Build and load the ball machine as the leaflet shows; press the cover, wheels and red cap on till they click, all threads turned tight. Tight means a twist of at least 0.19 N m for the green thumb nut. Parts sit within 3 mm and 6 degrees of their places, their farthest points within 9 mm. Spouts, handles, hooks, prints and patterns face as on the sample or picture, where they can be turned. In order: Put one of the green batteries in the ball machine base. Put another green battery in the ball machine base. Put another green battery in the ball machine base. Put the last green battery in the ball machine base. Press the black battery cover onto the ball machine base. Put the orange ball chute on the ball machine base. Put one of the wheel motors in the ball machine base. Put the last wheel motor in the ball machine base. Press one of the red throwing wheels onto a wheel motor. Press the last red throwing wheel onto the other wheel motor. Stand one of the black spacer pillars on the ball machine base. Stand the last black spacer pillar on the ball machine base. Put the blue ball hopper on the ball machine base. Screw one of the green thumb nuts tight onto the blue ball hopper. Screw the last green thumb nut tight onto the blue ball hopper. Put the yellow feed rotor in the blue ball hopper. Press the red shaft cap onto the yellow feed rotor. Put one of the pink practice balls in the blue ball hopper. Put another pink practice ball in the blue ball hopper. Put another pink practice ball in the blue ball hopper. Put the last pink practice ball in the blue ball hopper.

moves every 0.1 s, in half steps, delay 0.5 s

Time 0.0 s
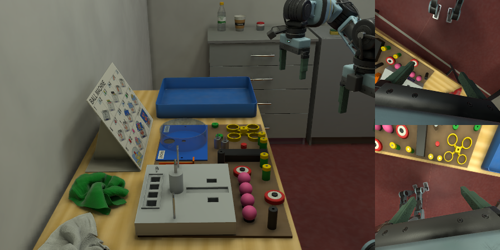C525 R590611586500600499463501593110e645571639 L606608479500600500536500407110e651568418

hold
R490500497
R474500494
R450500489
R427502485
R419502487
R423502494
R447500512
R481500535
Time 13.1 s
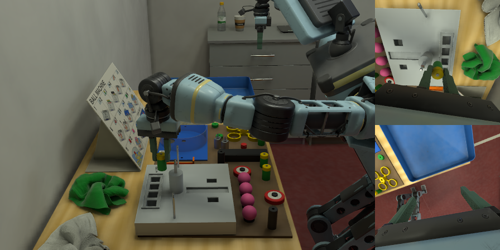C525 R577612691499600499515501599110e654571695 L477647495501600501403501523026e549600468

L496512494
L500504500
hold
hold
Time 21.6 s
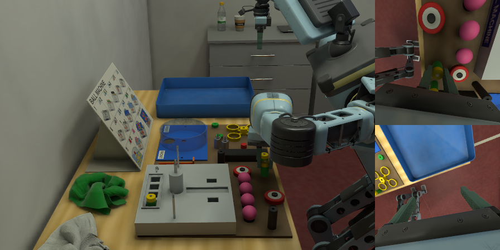C525 R577611692499600499515501599110e654571695 L558666527500600501403500525026e559603449

L402476477
L402476477
L403478475
L402476472e482490529
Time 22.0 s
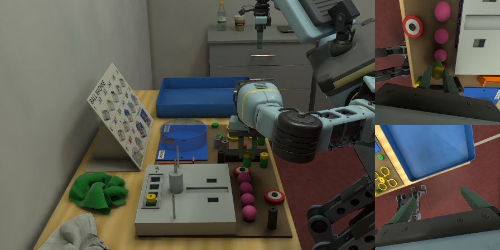C525 R577612691499600499515501599110e654572695 L540657524501600501403501524026e560600449

L403474471e482486531
L407472468e480488537
L409474462e478494540
L413472460e480494541
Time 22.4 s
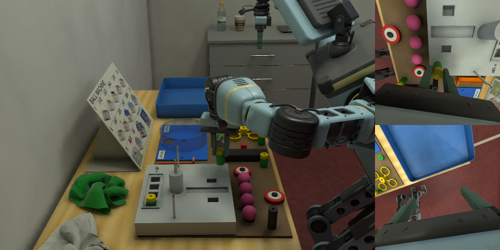C525 R577611691499600499515501599110e654572694 L518652519501600500403501524026e557600453

L420484454e479496543
L429510450
L440536451
L452558452
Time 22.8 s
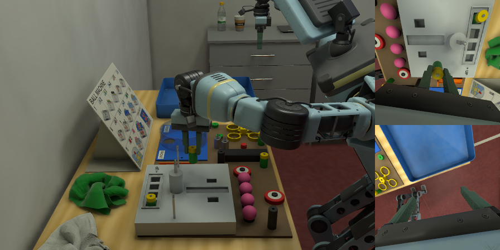C525 R577612691499600499515501599110e654572695 L497646513501600500403501524026e553597461

L461568457
L474564467
L484548479
L492528489
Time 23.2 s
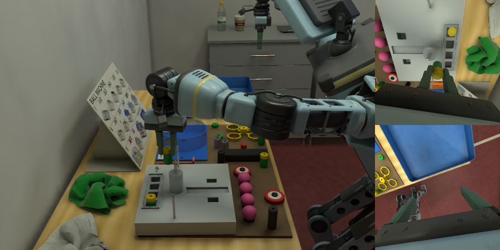C525 R577612692499600499515501599110e654571695 L480645503500600501403500524026e549599469

L497514496
hold
hold
hold
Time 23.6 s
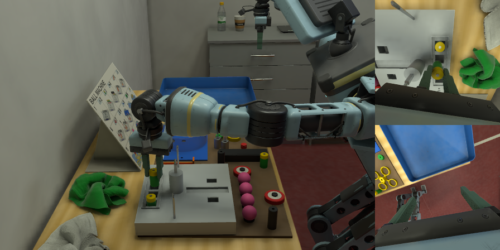C525 R577612691499600499515501599110e654571695 L473658495500600500403500524026e547606472

hold
hold
L500500500
L501504498
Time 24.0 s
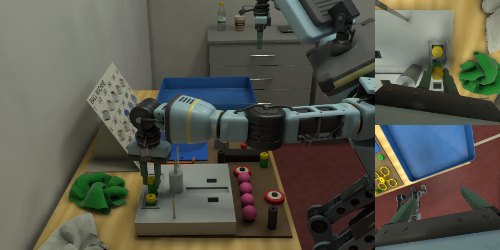C525 R577612691499600499515501599110e654571695 L472661494500600500403500524026e547607473

L501506498
L500510500
L500510500
L500510500
L498510499
L500514500
L500512500
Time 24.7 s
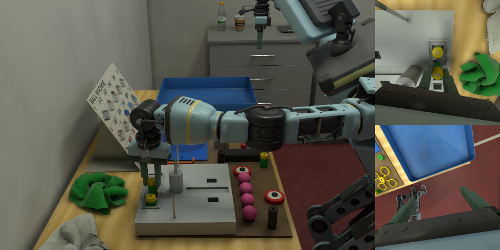C525 R577612691499600499515501599110e654571695 L472662494500600500403500524026e547608472

L500510500
L500510500
L500510500
L500512500
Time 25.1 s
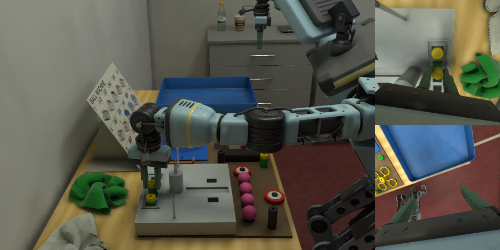C525 R577612691499600499515501599110e654571695 L472664494500600500403500524026e547609472

L500510500
L500508500
hold
hold
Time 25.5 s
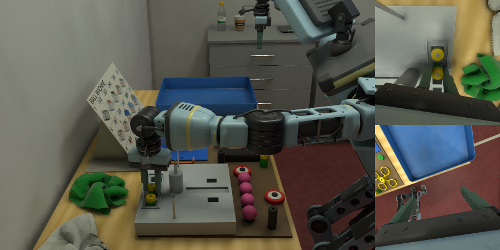C525 R577612691499600499515501599110e654571695 L472667494500600500403500524026e547610472

L500502500500500500510
L500502500500500500508
L500500500
L500488500e500486500
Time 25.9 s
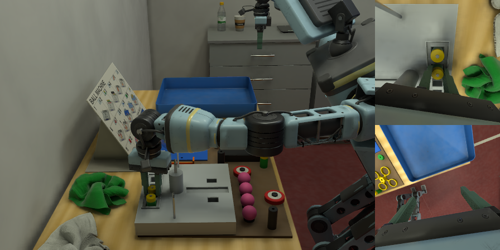C525 R577612691499600499515501599110e654571695 L472668494500600500403500524026e547611472

L500470500
L504446502
L508430506
L515416510
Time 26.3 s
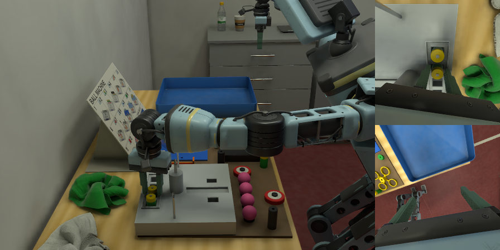C525 R577612691499600499515501599110e654571695 L472668494500600500403500524034e547611472

L523412513500500500505
L533416518500502500500
L543428525e519458474
L556452536
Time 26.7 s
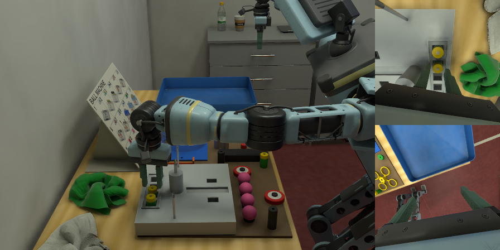C525 R577612691499600499515501599110e654571695 L473658494500600500403500524034e547605471

L568478542499502497500
L579500547
L584514552501502498500
L585524555
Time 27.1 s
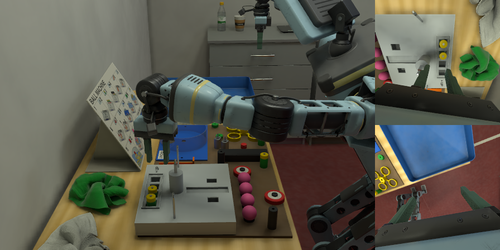C525 R577612691499600499515501599110e654571695 L480640498499600500403499525039e550597467

L583526554501502498500e514506476
L584528552e510500485
L586528553501502498500e509500486
L585528555501504498500
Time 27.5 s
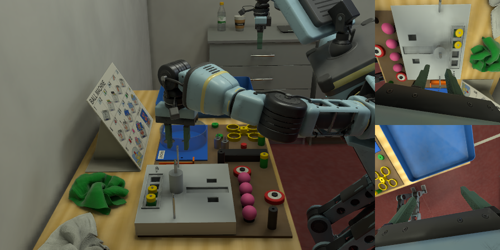C525 R577612691499600499515501599110e654571695 L496639508500600499404500526039e555595458

L583526554
L583526554500502500500
L583526554502502501500
L585526555503504499500e488500521
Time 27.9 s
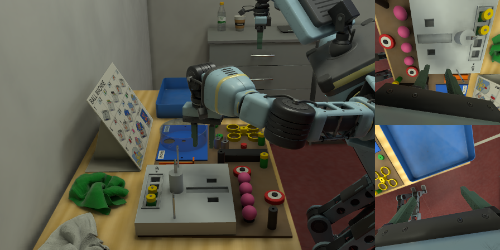C525 R577612691499600499515501599110e654571695 L515644519500600500404500528039e557596454

L584526552e485496526
L584526552
L582526551500502500500
L573528547
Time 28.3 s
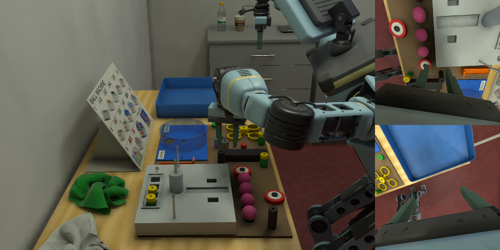C525 R577612691499600499515501599110e654571695 L534650530499600500404500530039e556597455

L561530539501502498500
L541530526
L523526516
L510518507
